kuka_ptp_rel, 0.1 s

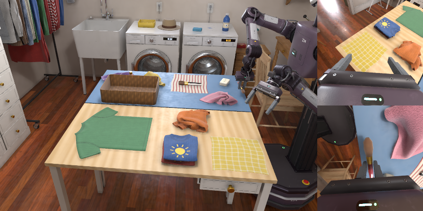R joints 109 12 -124 109 -71 10 94, 394 -104 62, -1 -25 -97, 100 -4 0, 20. L joints -3 25 9 134 10 -96 26, 479 390 208, 58 40 -71, 57 -82 0, 110. Torso joints 704. Base. Camera 975 1482 870, -1 -86 -51, -100 1 0

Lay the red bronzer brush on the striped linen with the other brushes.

R: PTP_REL {A1 0.75, A2 0.33, A3 -0.14, A4 -0.22, A5 0.00, A6 0.32, A7 -2.52}
R: GRIP(15.9)
